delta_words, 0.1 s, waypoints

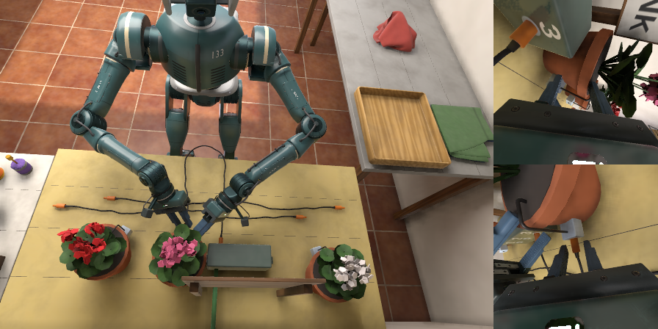R -101 911 238, 43 75 -50, -87 49 0, 30. L -54 864 195, -63 44 -64, -31 -90 -31, 52. Base. Camera 966, 11 88 46, 99 -12 0

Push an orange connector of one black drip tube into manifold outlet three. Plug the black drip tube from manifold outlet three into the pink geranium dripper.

R left 34 up 27 away 17 tipaway 0 L right 14 up 9 away 14 tipaway 1 tipright 1 close 2 B500500500
